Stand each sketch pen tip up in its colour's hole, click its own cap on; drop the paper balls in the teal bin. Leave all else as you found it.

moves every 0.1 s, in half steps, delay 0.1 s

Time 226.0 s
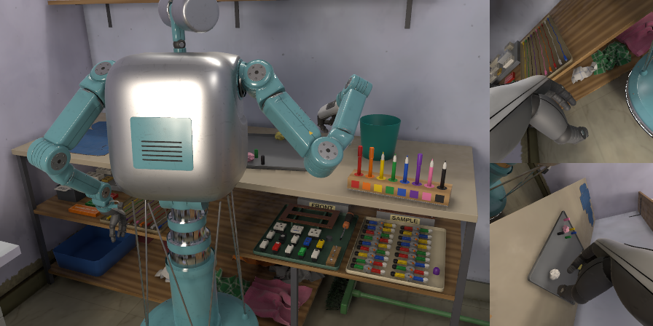C523 R568633629522587544411499546016t515525624i516568625m506544574e549625547 L370728623495597475481474405046t515484624i521423625m504423625e349623565

R440516539502464501500
R440516539502464501500
R439516540500464500500
R439516540500464500500
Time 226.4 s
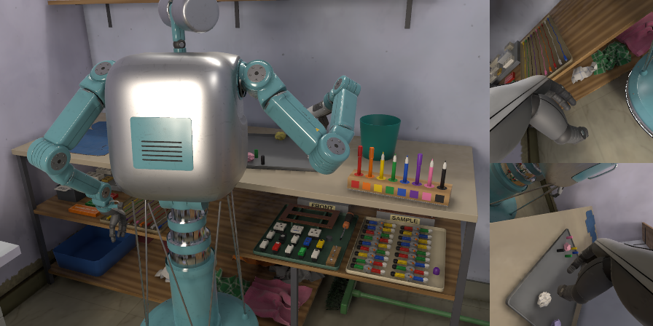C523 R554636637510587549402499521016t515525624i516568625m506544574e554624552 L370728623495597475481474405046t515484624i521423625m504423625e349623565

R438518542500462500500
R438518542502464501500
R439518540502464501500
R440518541500466500500
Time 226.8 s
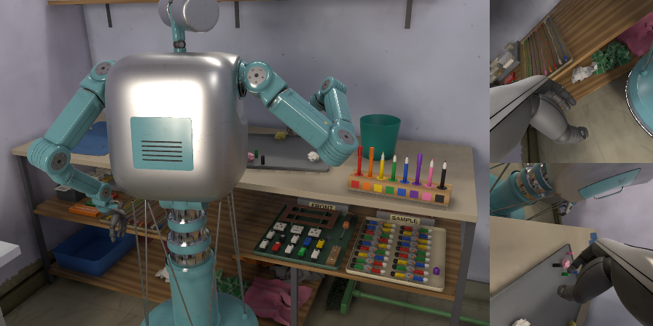C523 R540640647496587550400500493016t515525624i516568625m506544574e562622561 L370728623495597475481474405046t515484624i521423625m504423625e349623565

R444518539500470500500e525496564
R446518535500472500500e515504565
R446518535502472501500
R446520535502472501500
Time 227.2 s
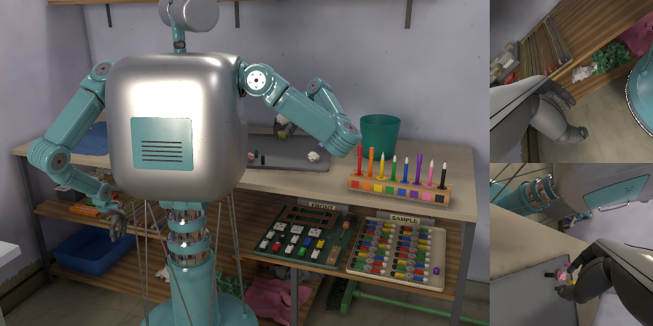C523 R528644655485587547404500471016t515525624i516568625m506544574e567621575 L370728623495597475481474405046t515484624i521423625m504423625e349623565

R442528538499470502500
R441536540500468500500
R449544535500472500500
R460550525500476500500
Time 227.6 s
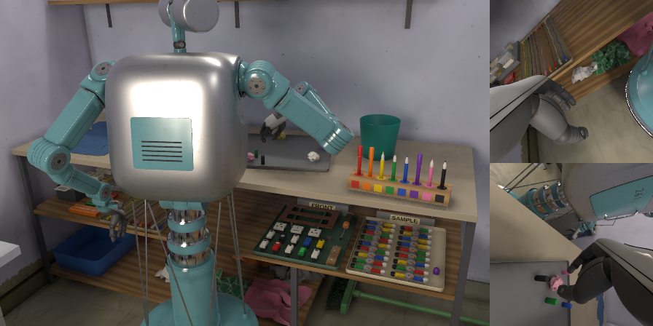C523 R515651663475587543414500450016t515525624i516568625m506544574e565625591 L370728623495597475481474405046t515484624i521423625m504423625e349623565

R476548513500482500500
R490542506502490501500
R499524502502496501500
R500508500
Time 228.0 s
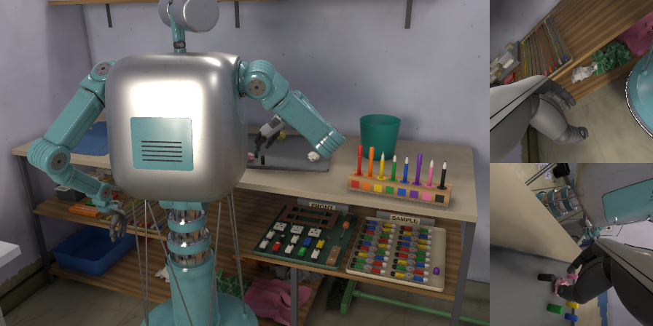C523 R511660666470586540420500440016t515525624i516568625m506544574e560630598 L370728623495597475481474405046t515484624i521423625m504423625e349623565

hold
R500500500
R500502500
R500516500498500499500
R500530500
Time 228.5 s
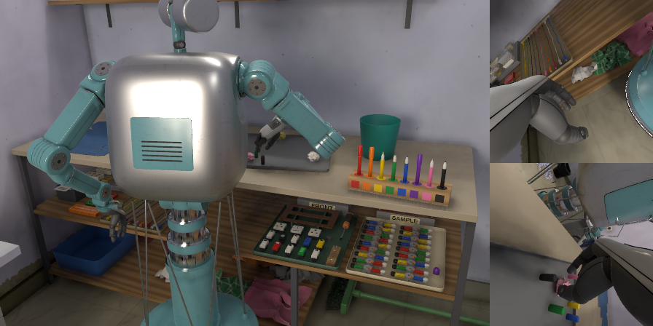C523 R511661666470586540420500440016t515525624i516568625m506544574e560630598 L370728623495597475481474405046t515484624i521423625m504423625e349623565

R500534500
R500532500t500502500i499499500
R500524500t500504500i499497500
R500516500t500504500
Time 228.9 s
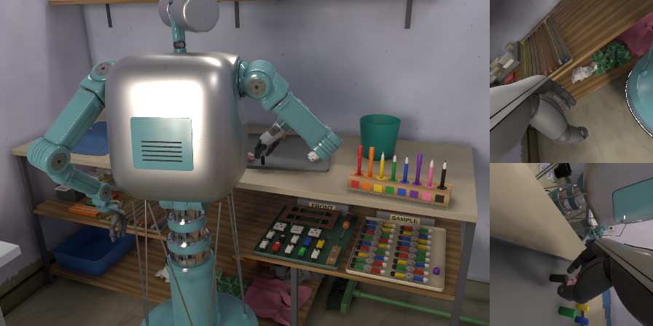C523 R511668666470587539420499440015t515526624i515568625m506543574e559632597 L370728623495597475481474405046t515484624i521423625m504423625e349623565

R500510500t500504500i500496500
R500506500t500503500i500496500
Rt500503500i500496500
Rt500503500i501496500
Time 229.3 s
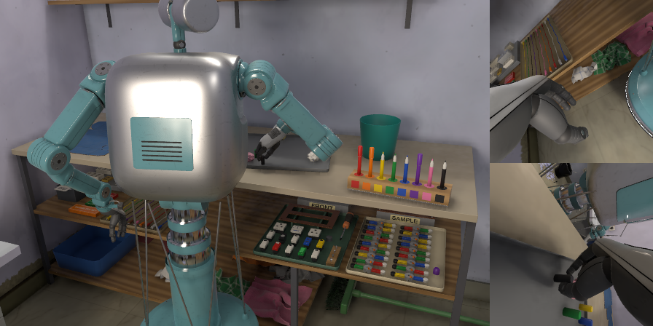C523 R511670666470587539420500440007t515531624i515563625m506543574e558632597 L370728623495597475481474405046t515484624i521423625m504423625e349623565

Rt500503500i501496500
Rt500503500i501496500
Rt500501500i500498500
Rt500502499i500497499
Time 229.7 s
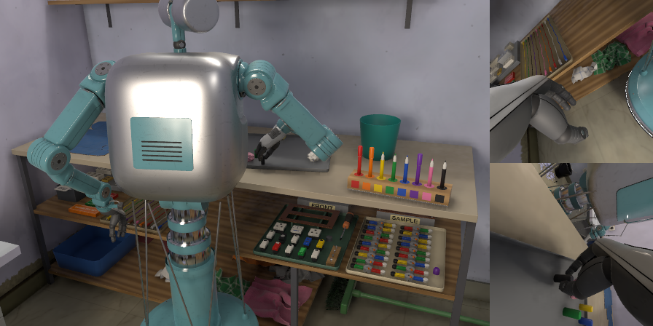C523 R511670666470587539420500440004t515533624i516560626m506543574e558632597 L370728623495597475481474405046t515484624i521423625m504423625e349623565

Rt500506498i500494498m500500497
Rt501510497i501491497
Rm500500497
Rm500500497
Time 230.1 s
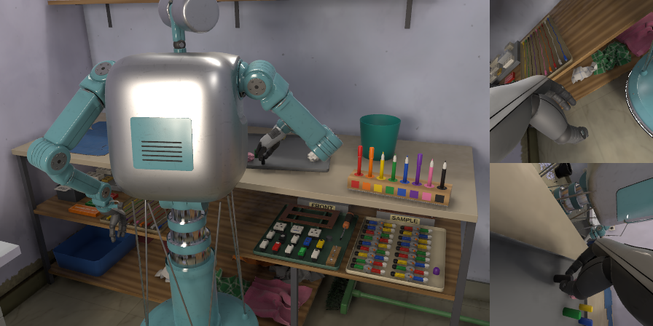C523 R511670666470587539420500440002t515534624i516559625m506544571e558632597 L370728623495597475481474405046t515484624i521423625m504423625e349623565

Ri501491497m500500497
Rm500500497
Rm500500497
hold
Rm500500497
R500496500
R503476499501502498500m500500497
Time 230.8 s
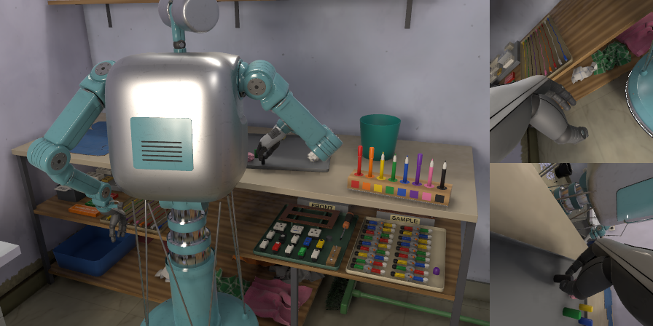C523 R511670666470587539420500440002t515534624i516559625m507544566e558632597 L370728623495597475481474405046t515484624i521423625m504423625e349623565

R507452497501504498500
R520434491500512500500
R534424486499520502500m500501499
R552428475499526502500e534464451
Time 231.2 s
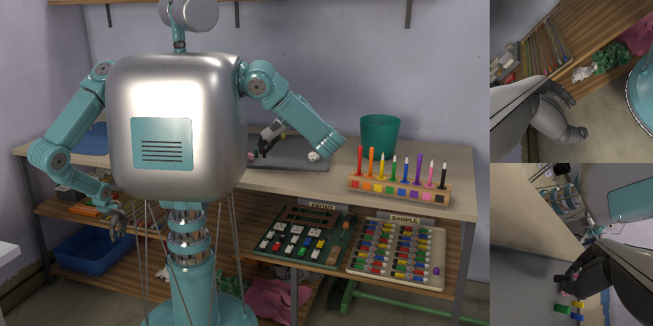C523 R513661665473587541417501444002t515534624i516559625m507544563e561629595 L370728623495597475481474405046t515484624i521423625m504423625e349623565

R568438468500530500500e533460433
R572454466500530500500
R571466468500526500500
R570474469499526502500
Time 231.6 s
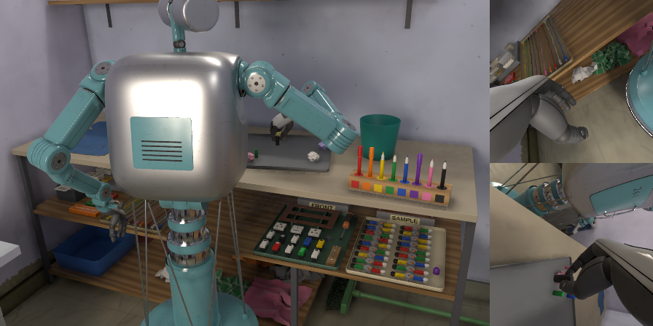C523 R526647659482587546407500462003t515534624i516559625m507545563e568621582 L370728623495597475481474405046t515484624i521423625m504423625e349623565

R567478470500526500500
R570482469500528500500
R573482467500530500500
R581482462500532500500
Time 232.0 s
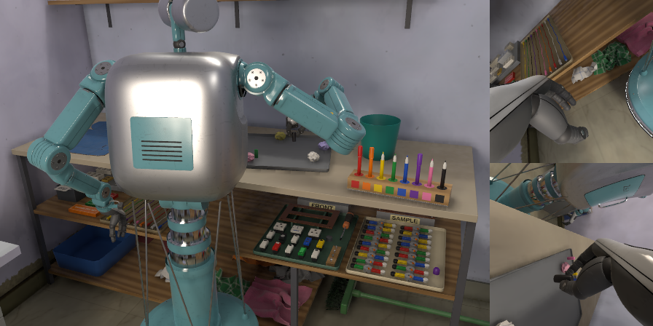C523 R542642652490587549402500481003t516534624i516559625m507545563e568617569 L370728623495597475481474405046t515484624i521423625m504423625e349623565

R583482459500534500500
R584484457500536500500
R586484458498538499500
R583484459498536499500
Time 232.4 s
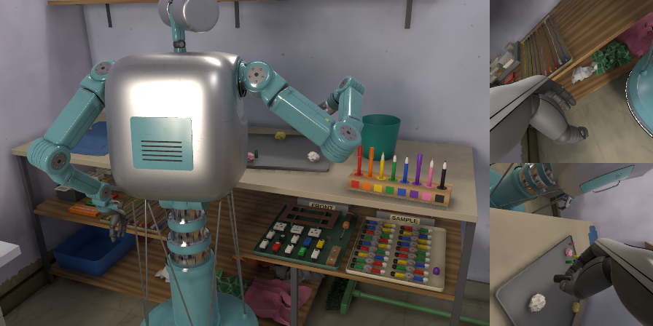C523 R560638643502586550400499507003t516534624i516559625m507545563e563619559 L370728623495597475481474405046t515484624i521423625m504423625e349623565

R581486458498536499500
R581488455500538500500
R581488455500536500500
R579486454501536498500
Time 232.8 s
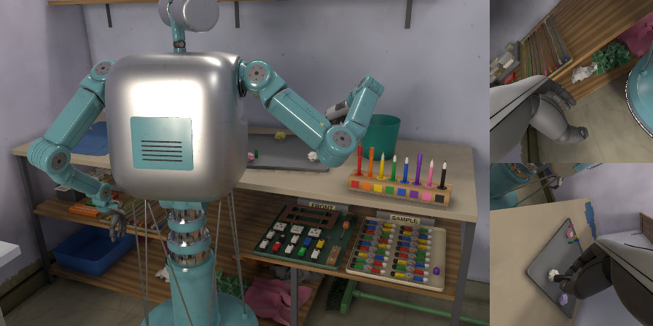C523 R578635634516587547406499534003t516534624i516559625m507545563e559620553 L370728623495597475481474405046t515484624i521423625m504423625e349623565

R577486453498536499500
R576486450498536499500
R577486448500536500500
R577486446500538500500
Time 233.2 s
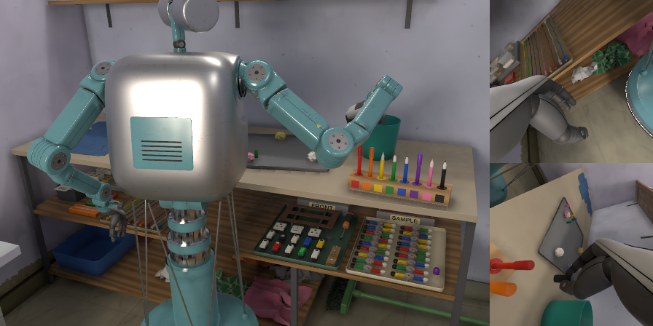C523 R595632623528587541418499557003t516534624i516559625m507545563e557619550 L370728623495597475481474405046t515484624i521423625m504423625e349623565

R577486446498538499500
R576486443499536497500
R575486440501536498500
R577486437500536500500
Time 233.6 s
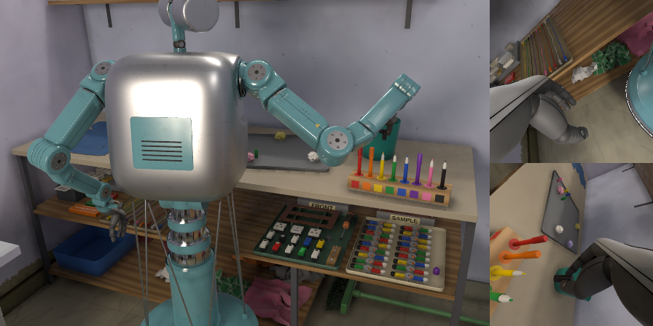C523 R612629611538587532437499578003t516534624i516559625m507545563e558617549 L370728623495597475481474405046t515484624i521423625m504423625e349623565

R578486435498536499500
R577486434498536499500
R575488433500534500500
R575492433500532500500
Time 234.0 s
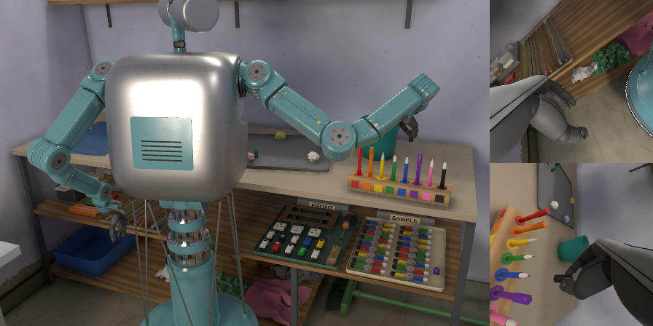C523 R629626596545587521460498591003t516534624i516559625m507545563e560613548 L370728623495597475481474405046t515484624i521423625m504423625e349623565

R571498435499530497500
R561510445499526497500
R549522457498522499500
R530532474498516499500
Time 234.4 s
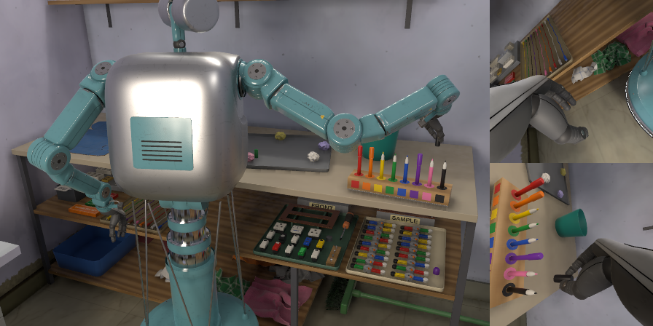C523 R644626582548587512480497598003t516534624i516559625m507545563e564608549 L370728623495597475481474405046t515484624i521423625m504423625e349623565

R513536489498510499500
R504524498
R500508500
hold
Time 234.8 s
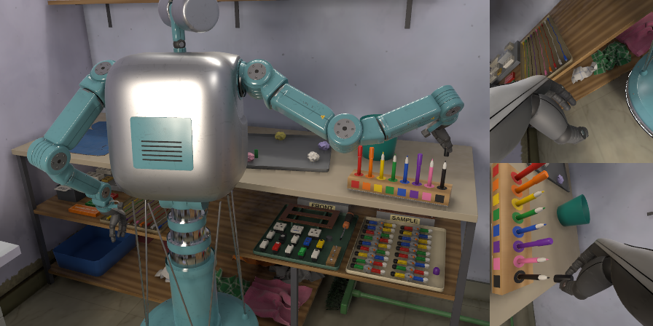C523 R649632578549587507488498599003t516534624i516559625m507545563e564609549 L370728623495597475481474405046t515484624i521423625m504423625e349623565

hold
R502506501
R501512503
R501516503
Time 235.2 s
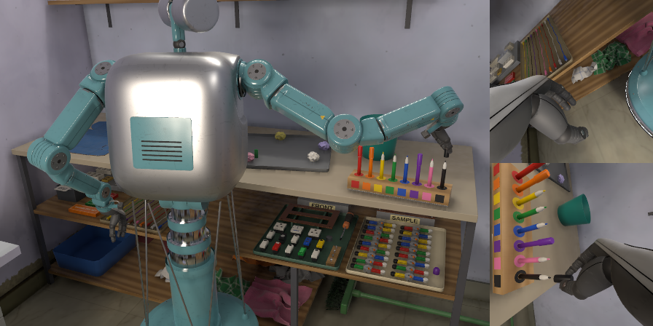C523 R649633578549587507488498599003t516534624i516559625m507545563e564609549 L370728623495597475481474405046t515484624i521423625m504423625e349623565

R500518500
R500520500
R500522500t500507498i501493498
R500522500t500502499i500498499
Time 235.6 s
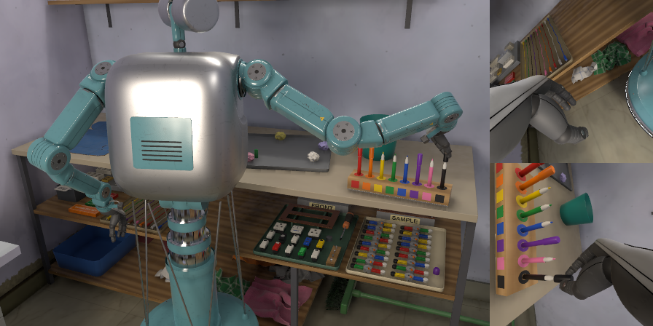C523 R649637578549587507488498599003t515534624i516559625m507545563e563610550 L370728623495597475481474405046t515484624i521423625m504423625e349623565

R500520500t500499500i500501500
R500516500t500499500i500501500
R500512500t500498500i500502500
Rt500498500i500502500
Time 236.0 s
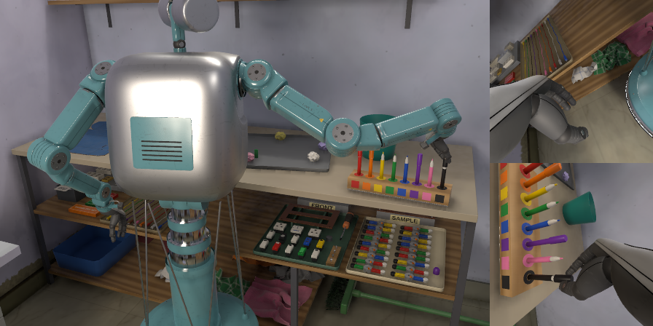C523 R649641578549587507488498599005t515533624i516561625m507545563e563612550 L370728623495597475481474405046t515484624i521423625m504423625e349623565

Rt500497500i500503500
Rm500499503
Rt500498500i499502500m500500504
Rt500498500i499502500m500499508
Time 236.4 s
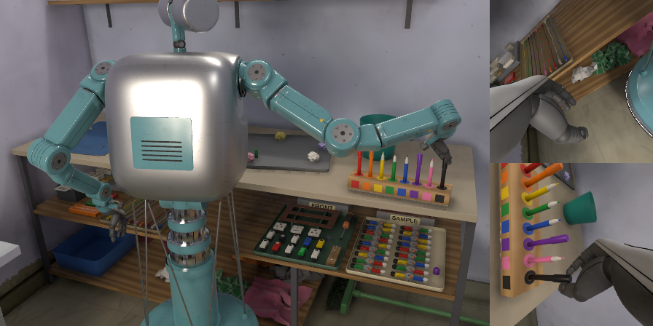C523 R649642578549587507488498599010t515530624i515564625m507544565e563612550 L370728623495597475481474405046t515484624i521423625m504423625e349623565

hold
R500494500t500496500i500503500m499501504
R497474501i500503500m499500502e504486489
R493450503500496500500m500500502
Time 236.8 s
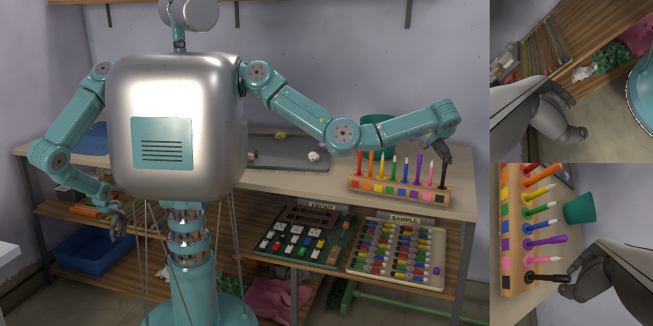C523 R649641578549587507488498599014t515527624i515567625m506544571e563612550 L370728623495597475481474405046t515484624i521423625m504423625e349623565

R476434513500488500500m500500502
R455428524500478500500m500500502
R433444534500472500500
R418464544500470500500
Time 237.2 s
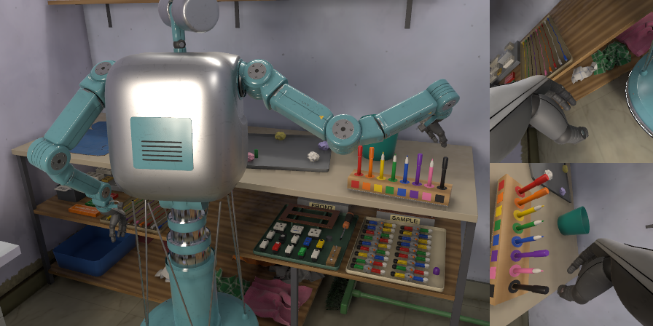C523 R642627582548587513477499597016t515525624i515569625m506544573e563609547 L370728623495597475481474405046t515484624i521423625m504423625e349623565

R408484548500468500500m500500501
R405496550501466503500
R404502552501464503500
R405508553502462501500
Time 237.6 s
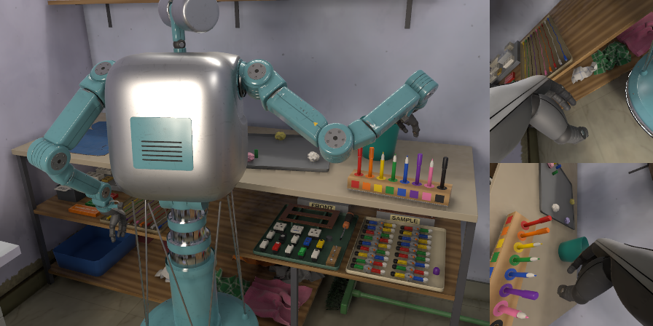C523 R622623593544587523455499589016t515525624i515569625m506544574e557614545 L370728623495597475481474405046t515484624i521423625m504423625e349623565

R406510551502462501500e476512486
R406512551501462503500e478500478
R407514550501460503500e482506487
R409516551502460501500e487514499
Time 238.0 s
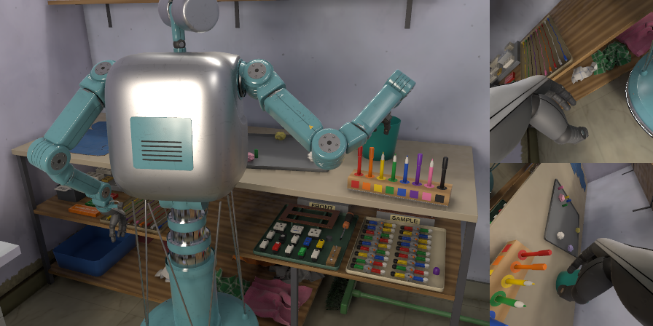C523 R601625604536587534432499574016t515525624i515569625m506544574e552617542 L370728623495597475481474405046t515484624i521423625m504423625e349623565

R409516551502462501500
R410516549502462501500
R413516548502460501500
R415516549499460502500
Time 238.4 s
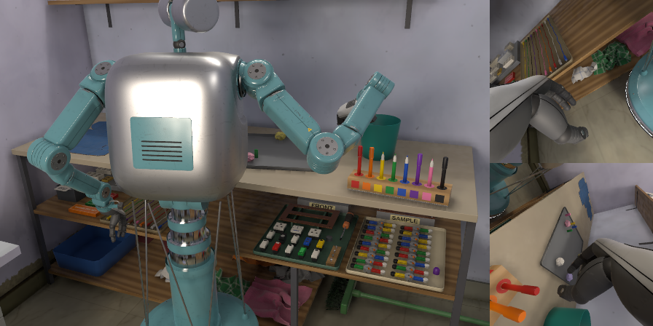C523 R579629617524586544412499548016t515525624i515569625m506544574e550620543 L370728623495597475481474405046t515484624i521423625m504423625e349623565

R415516549499462502500
R416514547502462501500
R416514547502462501500
R416516547500462500500
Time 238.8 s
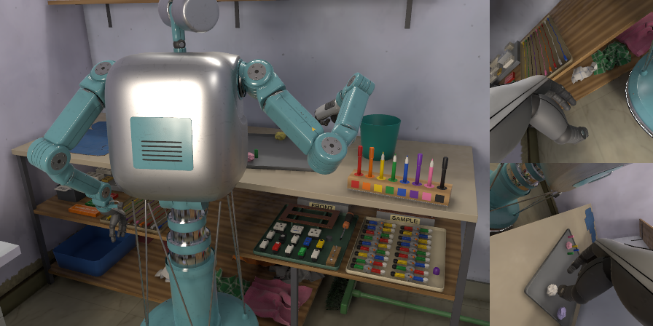C523 R563632626512587548403499525016t515525624i515569625m506544574e551621546 L370728623495597475481474405046t515484624i521423625m504423625e349623565

R415516549500462500500
R415514549502462501500e537488536
R416514547502464501500
R418516547502464501500
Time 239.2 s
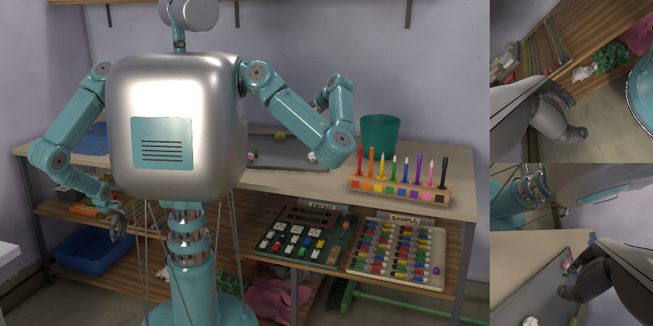C523 R543635637498587550400500497016t515525624i515569625m506544574e558620553 L370728623495597475481474405046t515484624i521423625m504423625e349623565

R424516545502466501500
R429514544500470500500
R434512540500472500500
R438512537502474501500
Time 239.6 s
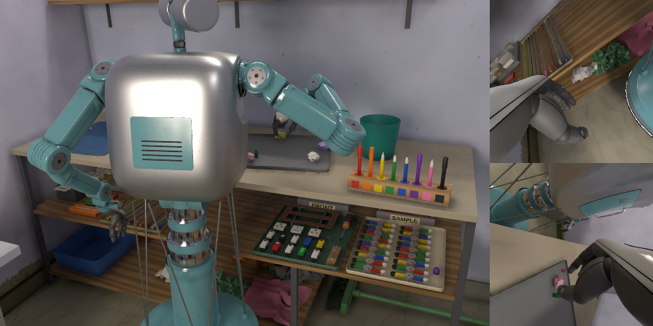C523 R527638646486587548404500473016t515525624i515569625m506544574e568616565 L370728623495597475481474405046t515484624i521423625m504423625e349623565

R441512537502476501500
R441512537502476501500
R436514541500474500500
R427518545500472500500
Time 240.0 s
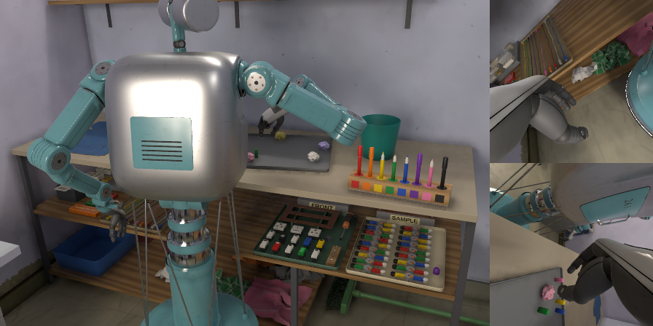C523 R511642655476587544412500453016t515525624i515569625m506544574e571617587 L370728623495597475481474405046t515484624i521423625m504423625e349623565

R417522548500470500500
R412524550502468501500
R414528551502468501500
R417534548500470500500
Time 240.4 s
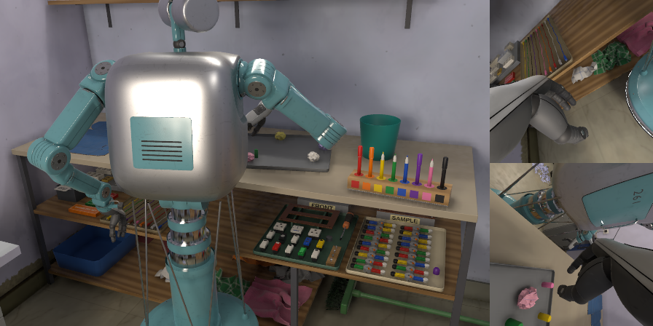C523 R493647665467587537425500433016t515525624i515569625m506544574e559627610 L370728623495597475481474405046t515484624i521423625m504423625e349623565

R430542540500474500500
R448548529502478501500
R472548516502486501500
R489540507500492500500
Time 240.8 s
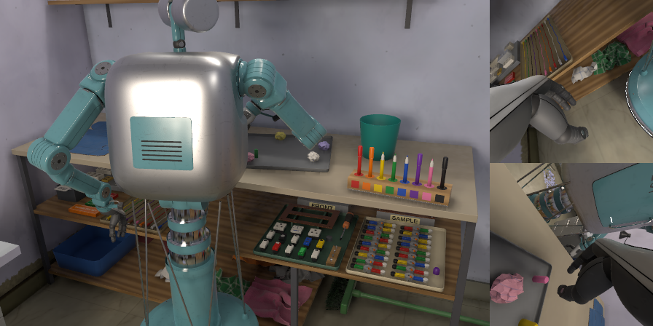C523 R481657672461586531437500422016t515525624i515569625m506544574e548631621 L370728623495597475482474405046t515484624i521423625m504423625e349623565

R496524502
R500508500
hold
hold
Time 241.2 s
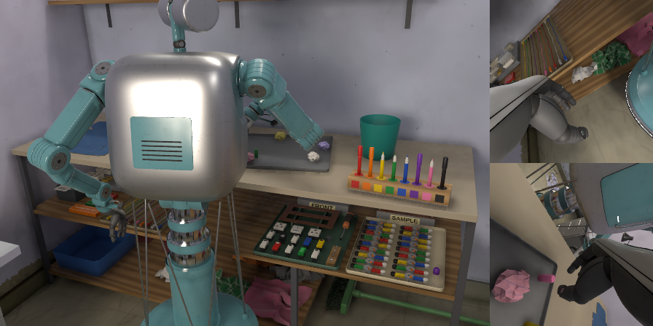C523 R480660672460587531439500421016t515525624i515569625m506544574e547632621 L370728623495597475481474405046t515484624i521423625m504423625e349623565

R503516502
R502534504
R502540501
R500534500t500501500i500498500
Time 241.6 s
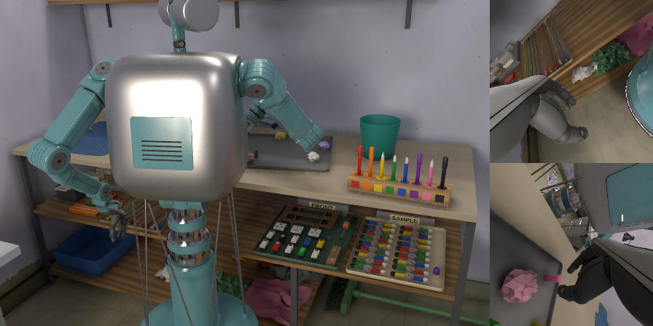C523 R481666673460587531438500421016t515525624i515569625m506544574e546633619 L370728623495597475481474405046t515484624i521423625m504423625e349623565

R500526500t500503500i500495500
R500518500t500503501
R500510500t500503501i500495500
R500506500t500503500i500495500
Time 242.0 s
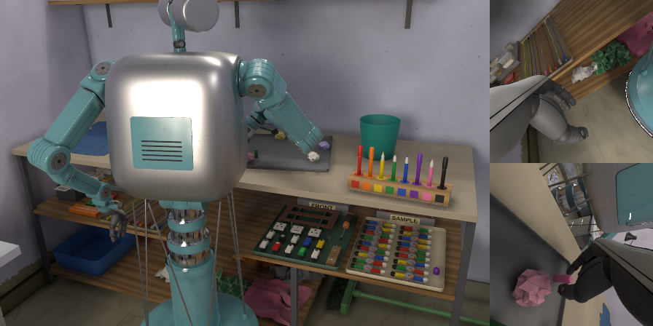C523 R481670673460587531438500421012t515528624i515565625m506544574e546634619 L370728623495597475481474405046t515484624i521423625m504423625e349623565

Rt500505500i500495500
Rt500505500i501495500
Rt500504500i501495500
Rt500501500i500498500
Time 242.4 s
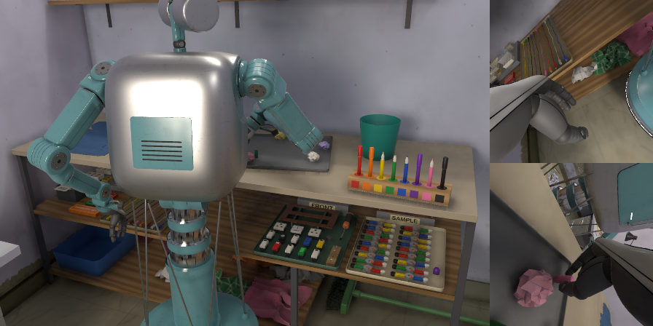C523 R481670673460587531438500421005t515532625i516560626m506544574e545634618 L370728623495597475481474405046t515484624i521423625m504423625e349623565

Rt500504498i500496498m500500499
Rt501508497i501492497m500500497
Rt501511496i502490496
Rt501510497m500500497
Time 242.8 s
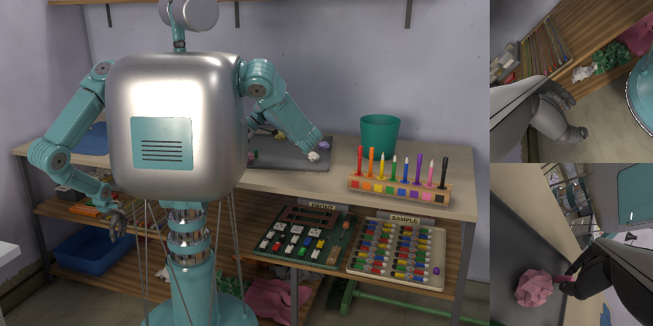C523 R481670673460587531438500421003t515533624i516558625m506544573e545634618 L370728623495597475481474405046t515484624i521423625m504423625e349623565

R500496500m500500497
R500476500500502500500m500500497
R500454500i501491497m500500497
R501432498500508500500
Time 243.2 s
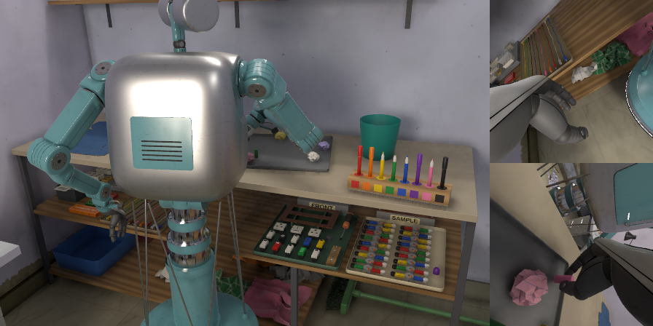C523 R481665673461586531438500422003t515533624i516558625m506544569e546633619 L370728623495597475481474405046t515484624i521423625m504423625e349623565

R502416497500516500500m500500497
R506406494500522500500
R511402490500526500500e520484502
R522404487500528500500m500500497
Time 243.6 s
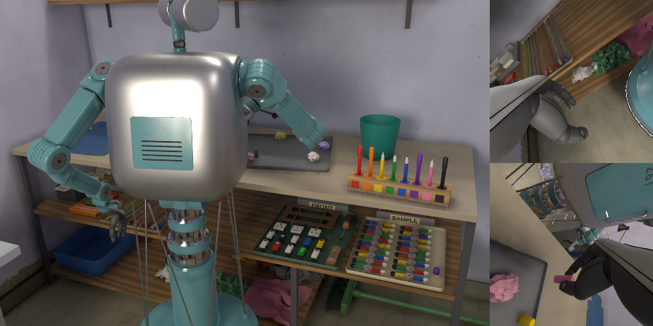C523 R482648672465587536428500430003t515533624i516558625m506544566e550630620 L370728623495597475481474405046t515484624i521423625m504423625e349623565

R533414480500528500500
R554440467499528502500
R572470457499528502500
R577496453499526502500
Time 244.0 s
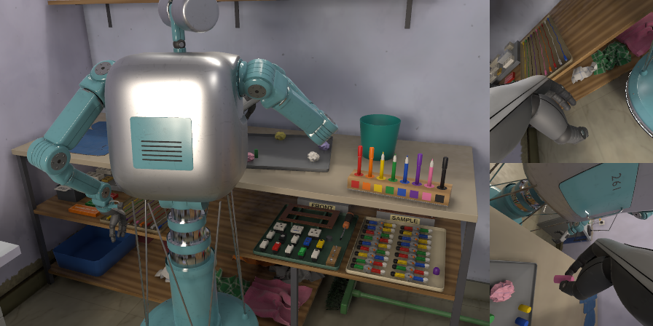C523 R491632666474586543415500447003t515533624i516558625m507544564e558625616 L370728623495597475481474405046t515484624i521423625m504423625e349623565

R572510457500524500500
R564516464500520500500
R557516467500516500500e525476412
R551516470498516499500
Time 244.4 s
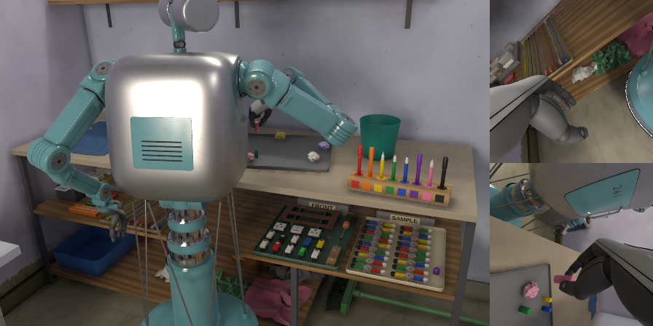C523 R507634658481586547407500462003t515533624i516558625m507544563e569620594 L370728623495597475481474405046t515484624i521423625m504423625e349623565

R546516474498514499500
R542516476500512500500
R538518479500510500500
R529528482500508500500
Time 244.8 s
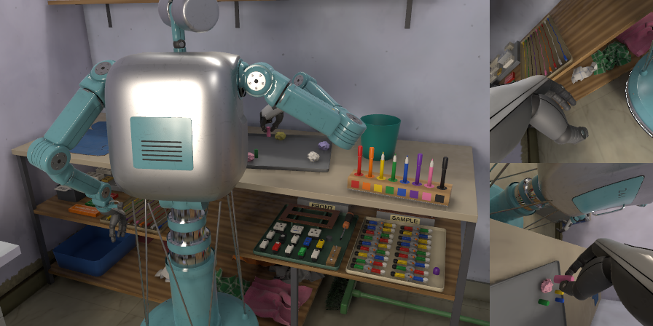C523 R517637652485586548404500472003t515533624i516558625m507544563e571616578 L370728623495597475481474405046t515484624i521423625m504423625e349623565

R521534489500506500500
R510524494498504499500
hold
hold
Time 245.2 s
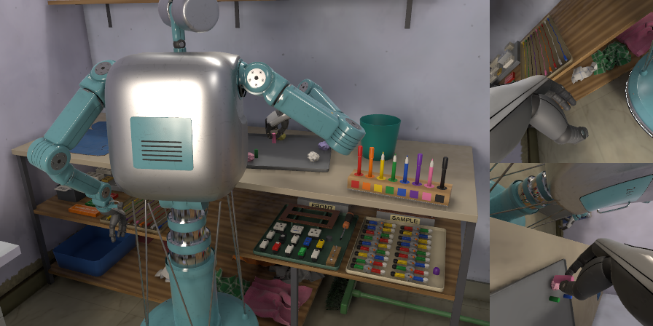C523 R520643650487587549403500476003t515533624i516558625m507544563e569617571 L370728623495597475481474405046t515484624i521423625m504423625e349623565

hold
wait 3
R497498501
hold
R500500500
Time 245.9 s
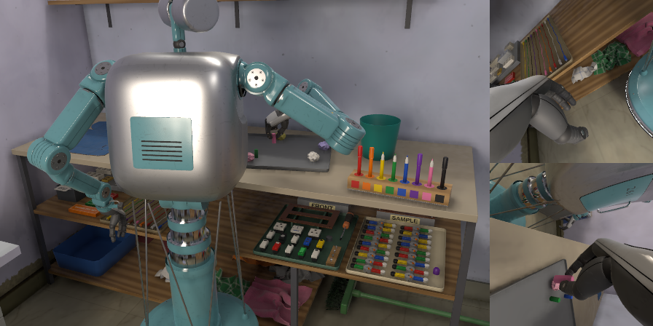C523 R520643650488587548403500476003t515533624i516558625m507544563e569617571 L370728623495597475481474405046t515484624i521423625m504423625e349623565

hold
hold
Re483528501
Re465552507
Re458558512
